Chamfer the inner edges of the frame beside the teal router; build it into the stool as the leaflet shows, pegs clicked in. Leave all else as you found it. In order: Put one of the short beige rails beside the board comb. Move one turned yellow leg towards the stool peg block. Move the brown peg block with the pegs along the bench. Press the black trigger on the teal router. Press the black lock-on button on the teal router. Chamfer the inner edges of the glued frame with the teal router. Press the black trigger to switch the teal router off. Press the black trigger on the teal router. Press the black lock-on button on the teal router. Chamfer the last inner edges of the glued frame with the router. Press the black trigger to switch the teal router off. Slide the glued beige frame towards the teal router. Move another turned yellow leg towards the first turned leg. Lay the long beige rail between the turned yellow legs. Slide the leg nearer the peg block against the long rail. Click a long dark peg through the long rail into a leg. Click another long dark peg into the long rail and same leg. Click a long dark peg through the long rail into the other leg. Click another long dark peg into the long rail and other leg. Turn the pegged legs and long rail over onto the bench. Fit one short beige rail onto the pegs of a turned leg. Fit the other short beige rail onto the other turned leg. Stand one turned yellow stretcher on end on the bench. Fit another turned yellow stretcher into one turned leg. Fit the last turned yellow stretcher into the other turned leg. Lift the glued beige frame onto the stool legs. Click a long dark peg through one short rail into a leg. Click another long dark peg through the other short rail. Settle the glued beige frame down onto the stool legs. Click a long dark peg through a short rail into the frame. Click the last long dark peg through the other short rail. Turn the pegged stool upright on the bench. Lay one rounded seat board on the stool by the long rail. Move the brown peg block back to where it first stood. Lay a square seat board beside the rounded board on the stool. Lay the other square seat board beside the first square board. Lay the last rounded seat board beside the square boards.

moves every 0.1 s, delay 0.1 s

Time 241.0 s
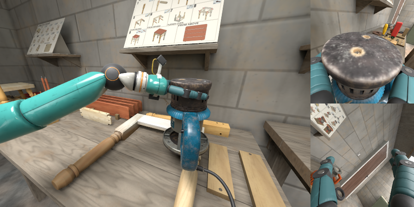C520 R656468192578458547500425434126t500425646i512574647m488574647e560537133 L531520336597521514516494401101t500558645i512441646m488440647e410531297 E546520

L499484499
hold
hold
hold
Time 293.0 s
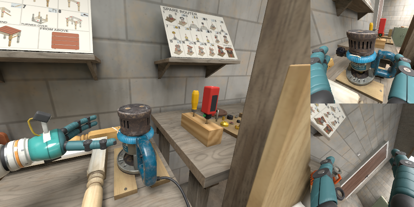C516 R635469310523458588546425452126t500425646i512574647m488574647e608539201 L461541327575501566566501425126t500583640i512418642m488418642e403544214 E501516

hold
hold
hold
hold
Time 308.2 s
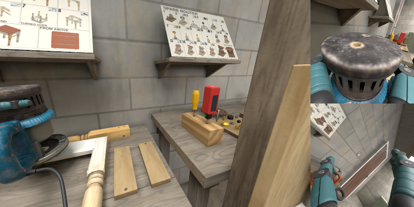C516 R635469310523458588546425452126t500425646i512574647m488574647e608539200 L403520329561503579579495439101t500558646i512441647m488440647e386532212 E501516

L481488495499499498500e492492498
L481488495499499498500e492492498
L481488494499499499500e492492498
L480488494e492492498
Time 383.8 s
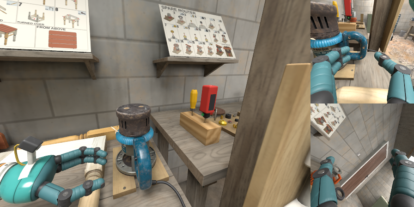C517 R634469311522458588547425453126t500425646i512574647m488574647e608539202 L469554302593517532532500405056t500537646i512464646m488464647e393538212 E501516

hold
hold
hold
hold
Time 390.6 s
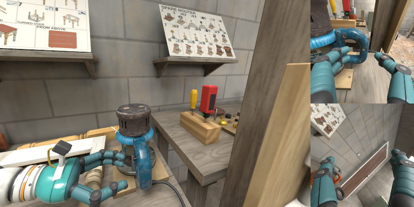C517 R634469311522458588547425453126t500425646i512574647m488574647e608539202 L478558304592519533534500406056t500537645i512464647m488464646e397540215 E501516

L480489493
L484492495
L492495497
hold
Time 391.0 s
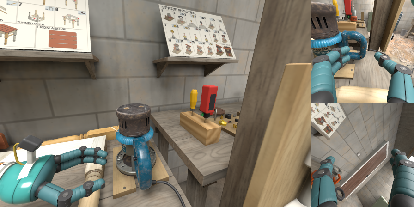C517 R634469311522458588547425453126t500425646i512574647m488574647e608539202 L469553301593519533533500406056t500537645i512464647m488464646e392537211 E501516

hold
hold
R499514498495500499500t500508500i500492500m500492500 Lt500508500i500492499m500492500
R498529495490500498500t500512500i500488500m500488500
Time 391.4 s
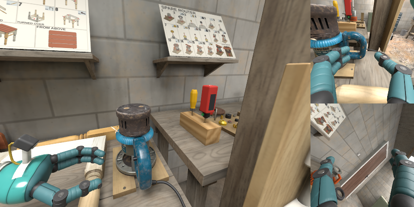C517 R634470311522459588547425453126t500425646i512573647m488573647e608539202 L468552300593519533533500406056t500537645i512464647m488464646e391537210 E501516

R498540491486500497500t500511500i500489500m500489500 Li500493500
R497548489484501497500t500509499i500490499m500490499 Li500497500
R497550487483501498500t500507500i500489500m500489500 Lm500499500
R497551485483500499500t500506500i500489500m500489500
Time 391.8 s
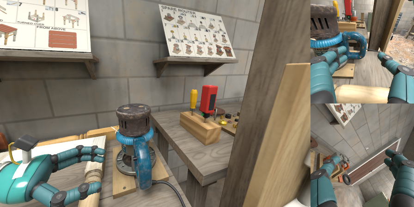C517 R633489308522478595543415471102t500439646i512558647m488558647e609536189 L468552300593519533533500406071t500545645i512456646m488456646e391537210 E501516

R497549482484500499500t500506500i500488500m500488500
R497548479484500500500t500507500i500496500m500496500
R496548477484500501500t500507500i500496500m500496500
R496546476484500501500t500508500i500496500m500496500
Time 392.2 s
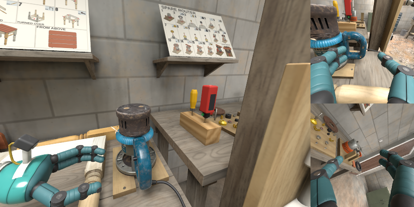C517 R632511299522502598542410493084t500447646i512548647m488548647e607531173 L468552300593519533533500406072t500545645i512456646m488456646e391537210 E501516

R496545475485501502500t500499500i500497500m500497500
R495544473486501502500t500510500i500488499m500488499
R494543470486501503500t500503500i500499500m500499500
R493540469486501504500
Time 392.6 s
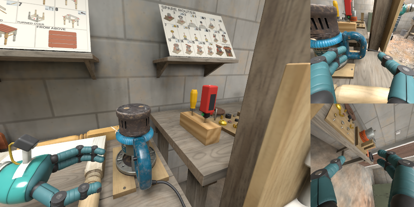C517 R630532288523524594545412512069t500454646i512540646m488540646e604526161 L468552300593519533533500406072t500545645i512456646m488456646e391537210 E501516

R492540468486502504500t500499499
R491539467487502505500
R490537465487502505500e492483479
R488536464487502506500e491484481
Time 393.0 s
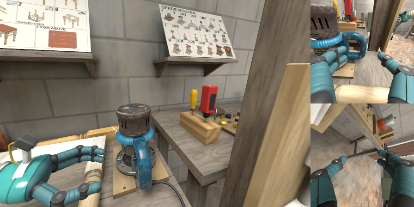C517 R626550273523545586552419528072t500455645i512544647m488544647e599520150 L468552300593519533533500406072t500545645i512456646m488456646e391537210 E501516

R486534464488502507500e487487482
R484533464488503507500e486488483
R482532463488504507500
R481530463489504507500
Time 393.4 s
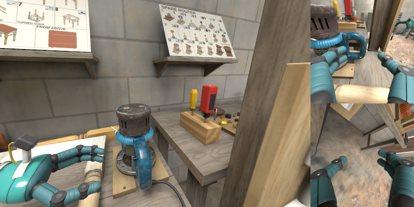C517 R619566256521562576561431540072t500455645i512544647m488544647e593514142 L468552301593519533533500406072t500545645i512456646m488456646e391537210 E501516

R478530463489504509500
R475528463490504509500
R472526465490505510500
R470525467490505510500
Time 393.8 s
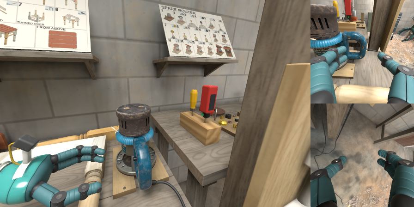C517 R609580239517575563572447545072t500455645i512544647m488544647e585509135 L468553300593519533533500406072t500545645i512456646m488456646e391537210 E501516

R474519474492505509500
R480514480494504507500
R489507490
hold
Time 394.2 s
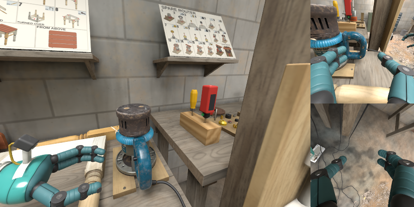C517 R598588229511583554580461545072t500455645i512544647m488544647e576507132 L468553300593519533533500406072t500545645i512456646m488456646e391537210 E501516

hold
hold
B498502503
B493506510
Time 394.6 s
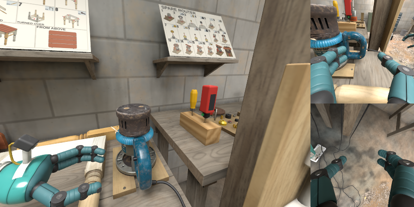C517 R598588228511583554580461545072t500455645i512544647m488544647e576507132 L468553300593519533533500406072t500545645i512456646m488456646e391537210 E501516

L499500499 B485513521
B478519533
B472524541
B467528548
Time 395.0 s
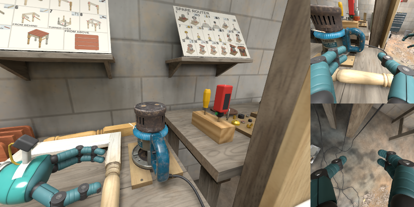C517 R598588229511584554580461545072t500455645i512544647m488544647e576507132 L468553300593519533533500406072t500545645i512456646m488456646e393537214 E501516

B464530553
B462531555
R500500499 B463530554
B465529552
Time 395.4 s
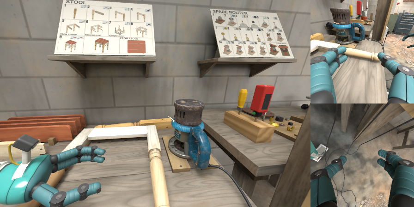C517 R598588229511583554580461545072t500455645i512544647m488544647e576507132 L468553300593519533533500406072t500545645i512456646m488456646e394537215 E501516

B468527547
B473523540
B479517531
B486511520
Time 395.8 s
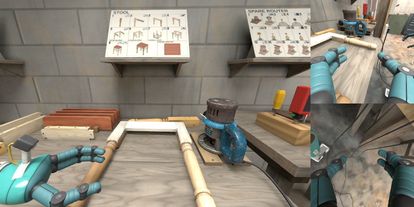C516 R598588229511583554580460545072t500455645i512544647m488544647e576507132 L468553300593519533533500406072t500545645i512456646m488456646e393537213 E501516

R501501501500500501500 B494505509
hold
hold
hold
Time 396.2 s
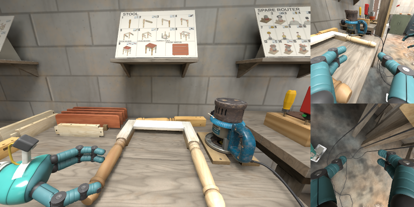C517 R598588228510583554580461545072t500455645i512544647m488544647e576507131 L468553300593519533533500406072t500545645i512456646m488456646e391537210 E501516

hold
hold
hold
hold
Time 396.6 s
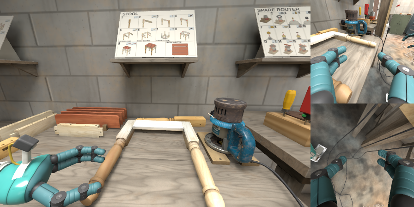C517 R598588229510583554580461545072t500455645i512544647m488544647e576507132 L468553300593519533533500406072t500545645i512456646m488456646e391537210 E501516

hold
hold
hold
R495498513503495499500 L504500504504502504500
R489495527506489497500 L507500508509505508500
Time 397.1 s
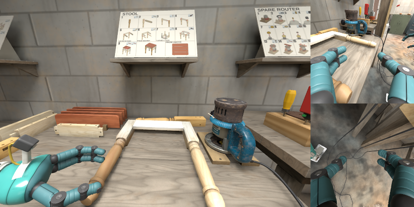C517 R598588228510583554580461545072t500455645i512544647m488544647e576507132 L468553300593519533533500406072t500545645i512456646m488456646e391537210 E501516

R484493539508484496500 L510500511513508511500
R480492546509481495500 L512500513515509513500
R478490549510480493500 L512500514516509514500
R478488549511479493500 L510500515516509514500
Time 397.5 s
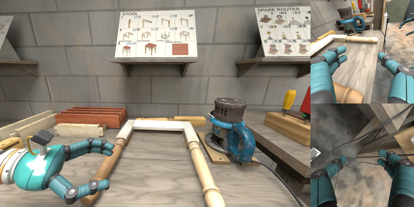C517 R591585245502576564566451557072t500455645i512544647m488544647e585514138 L472553305592528527521522405072t500545645i512456646m488456646e391536220 E501516

R478486547511479492500 L509501515516509515500
R478485546511479491500 L508501515516509515500
R476483546512479490500 L506500516516509515500
R475481546513480489500 L505500517516509515500
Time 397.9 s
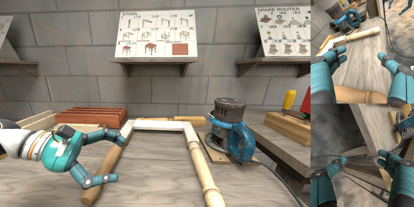C517 R581579267489565575539434564072t500455645i512544647m488544647e597523151 L476553311588542523500547412072t500545645i512456646m488456646e391533231 E501516

R474480545513480487500 L504500518516508515500
R474479543513480486500 L503500518515508515500
R475479541513480485500 L502500518515508516500
R475478541513480484500 L501500519515508516500
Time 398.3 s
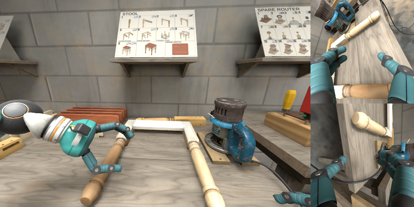C517 R569570287476554581505418556072t500455645i512544647m488544647e607530170 L478554319580556524477564427072t500545645i512456646m488456646e392528242 E501516

R476479539512481483500 L499500519515508516500
R477479538512482482500 L498499519515508516500
R478479538512483481500 L496499519514508517500
R479481536511484480500 L495499519514508517500
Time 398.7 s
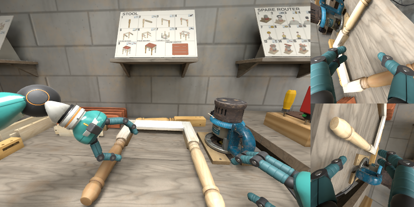C517 R557560305465546582468412535072t500455645i512544647m488544647e616531193 L478554328567568529451570448072t500545645i512456646m488456646e393523252 E501516

R480483536511485479500 L494499519514508517500
R482485536510486478500 L494500519513508518500
R484487536507488476500 L492500519512507519500
R486489536505489475500 L491500518512507519500
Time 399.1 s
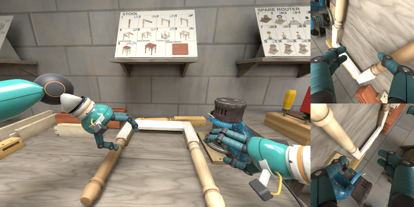C517 R548552322461544581435424510072t500455645i512544647m488544647e620528218 L475554337552577537428563470072t500545645i512456646m488456646e395517260 E501516

R490494534502490474500 L490501517511508519500
R494500533499493473500 L488503515510508519500
R497506529494496473500 L487504513509508520500
R499512522489499474500 L486507512508508520500
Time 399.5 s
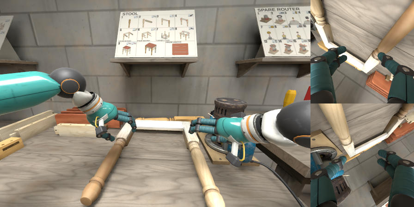C517 R544550337470555578410456497072t500455645i512544647m488544647e618519243 L470555345533583546410542489072t500545645i512456646m488456646e397512266 E501516

R502517513485502477500 L485510510507508521500
R503522504483505480500 L485513506506508520500
R503519497484506485500 L487513502504507517500
R502514494487505490500 L489512500502505513500
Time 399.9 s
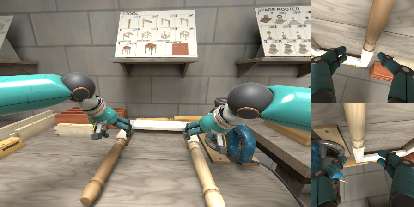C517 R544558343495577563401490504072t500455645i512544647m488544647e607514262 L463559349513584552401512505072t500545645i512456646m488456646e399509270 E501516

R501508496492503494500 L494507500501502507500
L498502500500500502500
hold
hold
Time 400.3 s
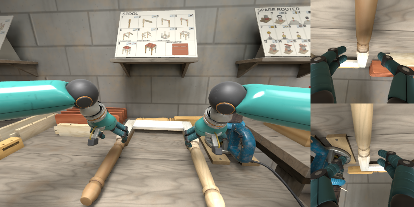C517 R545562341505585553400501509072t500455645i512544647m488544647e602513266 L460562349505585553400500509072t500545645i512456646m488456646e400508270 E501516

E498503
R500500500 E495508
E493511
hold
hold
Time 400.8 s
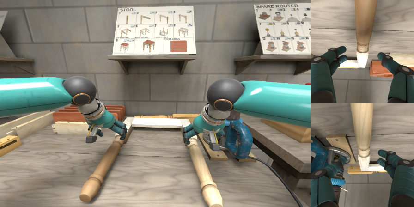C518 R543562342504585553400500508072t500455645i512544647m488544647e601513268 L458562348504585553400500507072t500545645i512456646m488456646e399508269 E500518

hold
hold
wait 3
R499507505 L500508503
R498515509500500501500 L499517507
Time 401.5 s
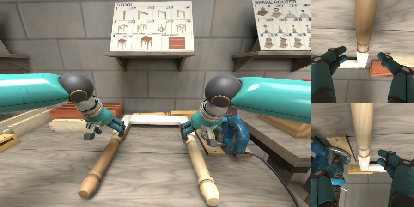C519 R542561343504585553400500507072t500455645i512544647m488544647e601512269 L456561348503585553400500506072t500545645i512456646m488456646e398507268 E499519

R498522512 L498523509500499500500
R499524512501500501500 L498525509501499500500
R498521508 L499522505501499500500
R499518504 L499518502
